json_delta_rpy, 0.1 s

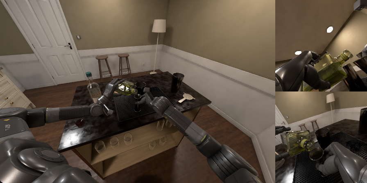R 500 242 95, -8 76 -64, 99 11 0, 6, tips 16 31 124, 16 59 125, 6 45 63, -10 43 56, -22 42 51. L 507 369 172, 94 -19 -30, -31 0 -95, 83, tips 16 2 124, 20 -97 126, 4 -93 126, -13 -94 122, -28 -95 107. Camera 72 42 538, 72 34 -60, 43 -90 0

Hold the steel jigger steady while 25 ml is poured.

{"right": {"grip": 0.00}, "left": {"grip": 0.71}}
